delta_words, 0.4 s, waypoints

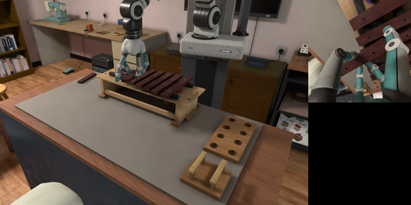R -85 365 891, 0 100 0, 90 0 -44, 30, tips 0 -23 147, 89 -29 145, 13 19 146, -13 19 146, -89 -29 145. Base. Camera 571, 0 50 87, 100 0 0

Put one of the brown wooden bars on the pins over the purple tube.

R left 28 up 1 away 96 cw 5 close 14t500511494i500500500m500490496r501491496l500500500 B500499500
